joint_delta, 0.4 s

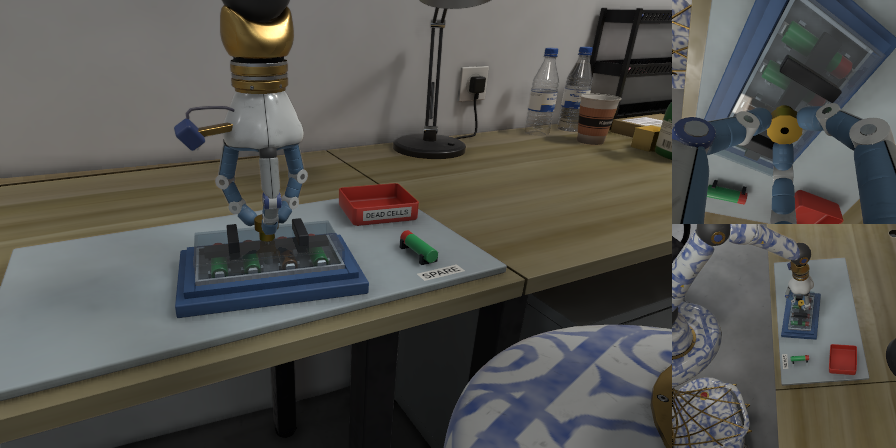R joints -5 36 -3 97 2 46 25, 550 19 96, 1 0 -100, 91 -42 1, 23, tips 0 -20 145, 18 10 146, -17 9 146. Torso joints 520. Base. Camera 92 300 326, 69 -59 -41, -64 -76 1

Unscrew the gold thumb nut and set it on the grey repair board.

R586504616497404507087485t500508496i489493494m512495494 B500500500
